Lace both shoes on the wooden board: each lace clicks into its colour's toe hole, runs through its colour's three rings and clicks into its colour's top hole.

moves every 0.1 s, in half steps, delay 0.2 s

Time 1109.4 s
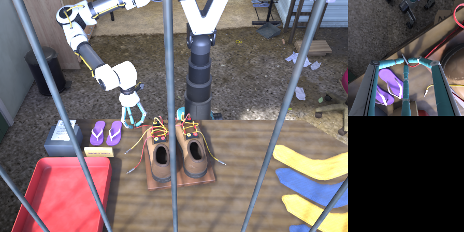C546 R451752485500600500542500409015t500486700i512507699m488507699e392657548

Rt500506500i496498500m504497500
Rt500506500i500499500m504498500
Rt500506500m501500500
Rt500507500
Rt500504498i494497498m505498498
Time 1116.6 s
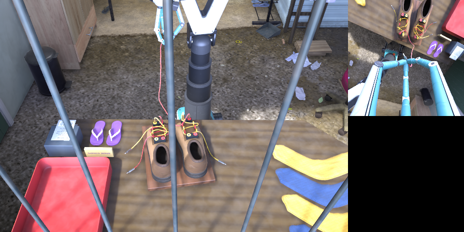C546 R492650492500600500401500514001t500495699i508505699m494503699e422563544

hold
hold
hold
hold
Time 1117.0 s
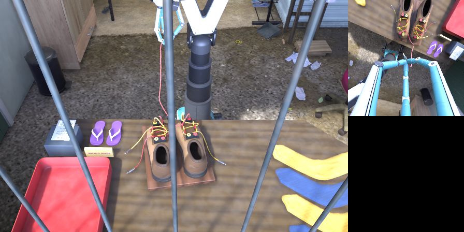C546 R492650492500600500401500514001t500495699i508505699m494503699e422563544

hold
hold
hold
R499508502500500494500
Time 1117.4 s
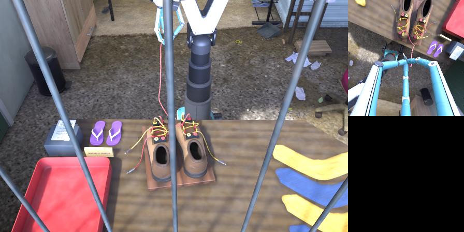C546 R492650492500600500401500514001t500495699i508505699m494502699e422563543

R495520502501500487500
R486542503503498475500
R479558505503498465500
R474570505503498458500
R474576505504498457500
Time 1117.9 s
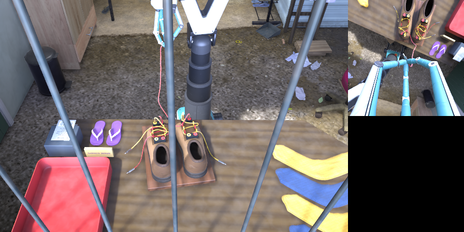C546 R492654492508600501401508514001t500495699i508505699m494502699e412573544

R476578506504498457500
R477578504505498459500
R481572505504498461500
R485564505503498465500
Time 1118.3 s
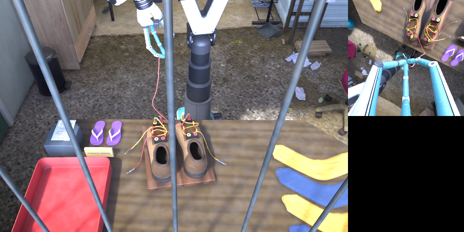C546 R488667492533594504406533513001t500495699i508505699m494503699e395602547

R490560505504498467500e482774514
R490564503502498467500e513776522
R487568501505498465500
R484560502503500469500
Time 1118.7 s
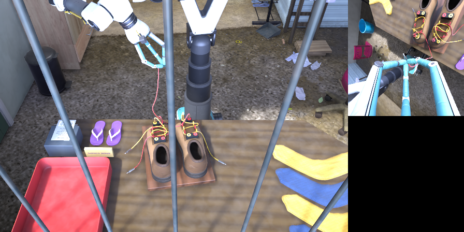C546 R486677493553585507415552513001t500495699i508505699m494503699e389644550

R487546506502500477500
R494526504501500487500
hold
hold
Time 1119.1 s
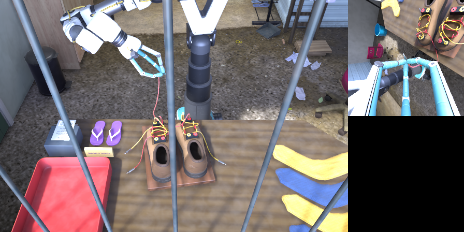C546 R484686493567574509426565514001t500495699i508505699m494503699e394669557

hold
hold
hold
hold
R504496501
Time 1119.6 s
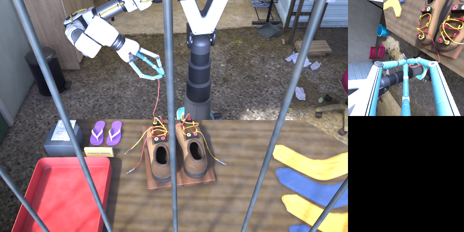C546 R484687493567573509426566514001t500495699i508505699m494503699e395669557

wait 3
R510506497500502504500
R516514491500502511500
R528528483501504520500
R537538478501504526500
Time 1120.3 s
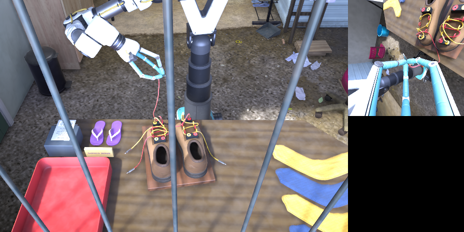C546 R485688493567574509426565515001t500495699i508505699m494503699e394667556

R539542477501506530500e493440440
R535542475499506530500e516496431
R535540477497504529500e533540427
R535540477496502533500e540546419
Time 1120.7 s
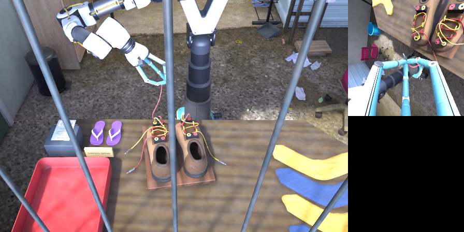C546 R489695489555583508417553517001t500495699i508505699m494503699e393658546

R532540478494500538500e547540411
R528540479492498542500e555536408
R525540480493494545500e561534408
R523538479493492547500e561520408
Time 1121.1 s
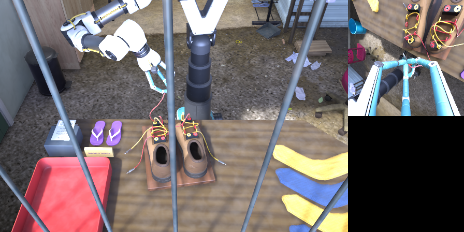C546 R493703485538592505409537517001t500495699i508505699m494503699e402667530

R521534478491490546500e561504410
R525530475491488546500e561488408
R527526470491484546500e565474405
R534520462493478545500e575462400
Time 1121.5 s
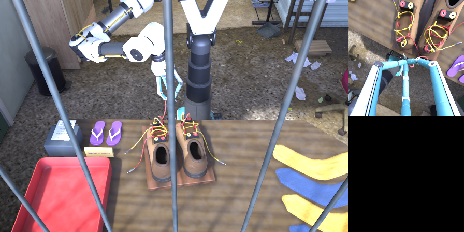C546 R495710481513599502401513511001t500495699i508505699m494503699e414669514

R539514455496472543500e582452399
R545510451498468544500e590442400
R546508447499466542500e596438407
R546510449500464539500e592442422
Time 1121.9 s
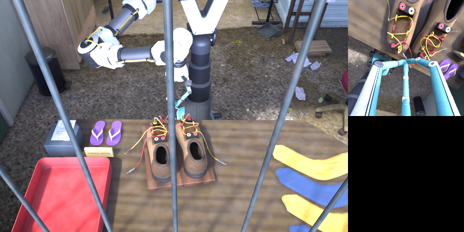C546 R499714474487599499401487498001t500495699i508505699m494502699e428662496

R543514455500464532500e584450438
R540522464500464523500e564456456
R536528473499466514500e544462470
R531528482498470506500e524466482
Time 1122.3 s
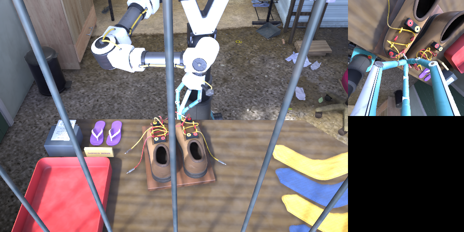C546 R505716465467594494408466478001t500495699i508505699m494502699e444654484

R524524488499474502500e515476489
R517516494498482499500e508488495
Re498494499
hold
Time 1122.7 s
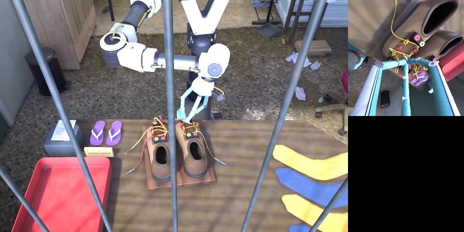C546 R510721461464592488415462463001t500495699i508505699m494502699e449649482

hold
hold
R504504501503492503500e501484496
R504510500507486505500e509474493
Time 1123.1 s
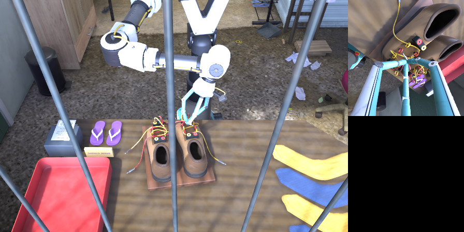C546 R511722461465592486416462461001t500495699i508505699m494502699e448649482

R504512500507486505500e512472492
R506512500e511480494
R510510502e511482494
R513508501500498500500e508484495
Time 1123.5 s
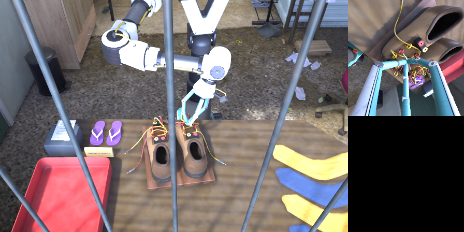C546 R511723460463592487420461455001t500495699i508505699m494502699e450645480

R513506501499494497500
R511506500499488497500
R509506499500482496500
R506504500500480494500
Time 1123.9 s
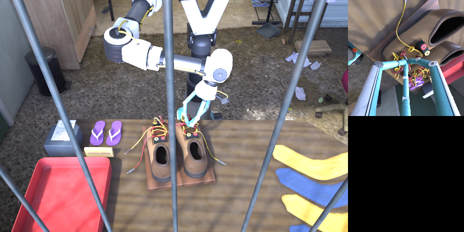C546 R513725460464592486421462453001t500495699i508505699m494503699e452643479

R504498501501482487500
R499496502499488480500t500505498
R496496500500490472500
R493500502501490464500
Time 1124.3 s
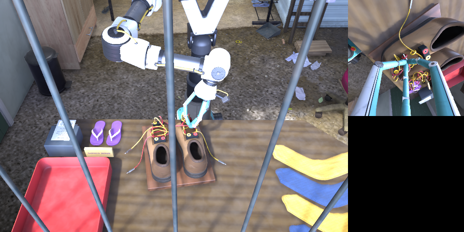C546 R514726460470594483424466444000t500495699i507505699m494503699e447642481

R494504500504488457500t500506498i492495497m508495497e394524562
R494504500504486450500t500507497i490494496m510495496
R494506500504484446500i489492495m511494495
R494504500502486445500t500509497i488491495m512493495
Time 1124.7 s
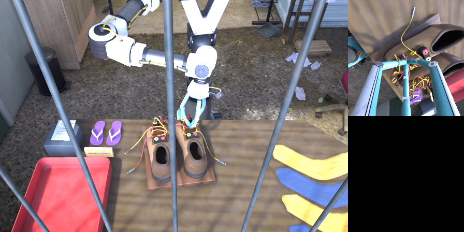C546 R514727459491598483422483439000t500496699i507505699m495503699e431645490

R496506499501492460500t500510496i487490494m513492494
R501504498i487490494m515493494
Rm515493494
hold
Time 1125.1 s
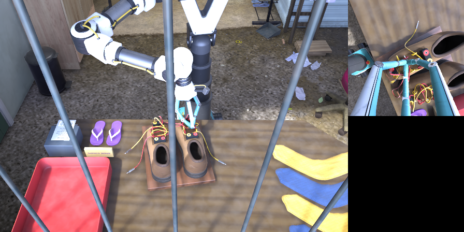C546 R514727459520597485425505434000t500496699i505505698m494502698e417648501

hold
hold
R501498503498504506500t500508497i490492495m513494495
R498492506496508509500t500501499i497496498m506498498
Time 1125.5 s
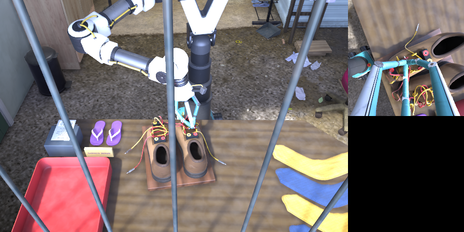C546 R514727459521596485425506434000t500496698i504505698m494502698e417648502

R495490509497510514500t500494500i504501500m497503500
R493490508495512513500t500492501i507503501m494505501
R496496505
R499506502
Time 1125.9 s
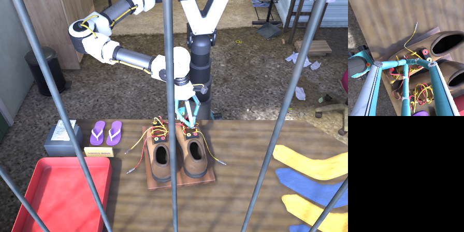C546 R513726460516597483422501437003t500492698i506504698m493503698e419647500

R502512501t500499500
R503514499
hold
hold
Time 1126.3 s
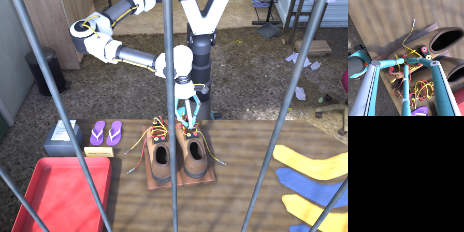C546 R513727459513597481421498439013t500487699i511507699m489507699e419648499

R504500501499500502500
hold
hold
Rm500500501
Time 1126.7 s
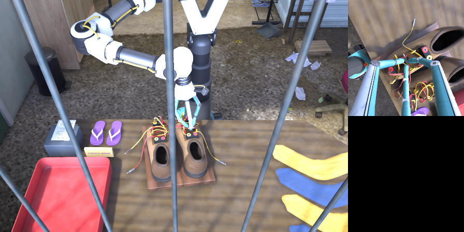C546 R513728459513597481421498439013t500487699i511507699m489507699e420648499

R501500503t500505500i497498500m503498501
hold
Rt500505500i497498500m504497500
Rt500505500i496498500m505497500
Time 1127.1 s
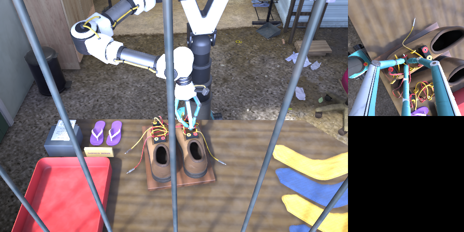C546 R513728459512597481421498439008t500491699i509506699m490506700e420648499

Rt500505500i501500500
Rt500501499i498499499m503498499
R504502500t500506497i491495496m509494496
Rt500507497i489493496m511493495
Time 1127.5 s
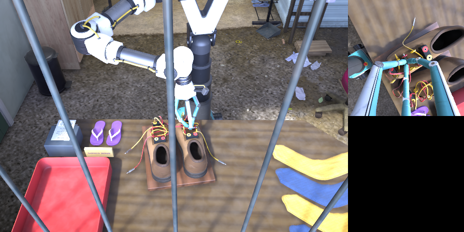C546 R512728460512597481421498439005t500495700i510506700m491506700e420648499

Ri490494497m511493496
Rt500507498i489494496m511494496
Rt500508498i488493496m511494496
Rt500509497i487492495m513493495
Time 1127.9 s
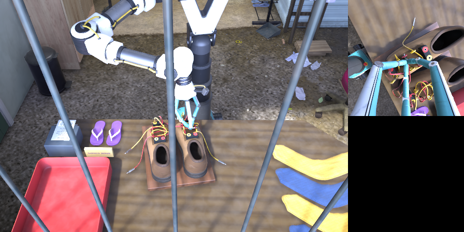C546 R513728459512597481421498439001t500496699i508505699m493504699e420648499

Rt500510496i486491494m514492494
Rt500511496i484490494m516491494
hold
hold
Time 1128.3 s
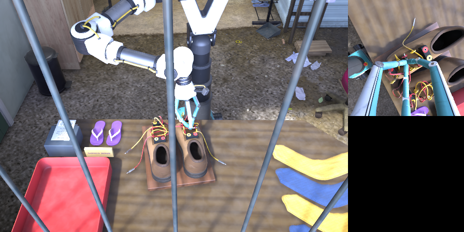C546 R513728459512597481421498439001t500497699i507505699m493504699e420648499

R506498500503506510500
R510496502505512521500
R514494503505518532500
R514492503503520537500
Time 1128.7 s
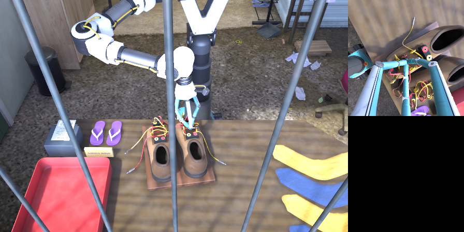C546 R513728459507598481419495441000t500497699i507505699m493503699e423647496

R514488503502522539500
R514488503501522541500t500509496i486492494m513493494
R511488504499520540500t500508497i489493495m510494495
R511488504499518536500
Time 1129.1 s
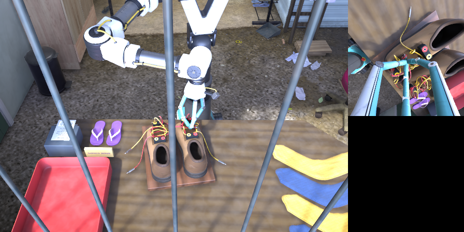C546 R513727460484597484416478451000t500496699i507505699m495503699e438646486

R507492503499512525500t500508497
hold
hold
hold
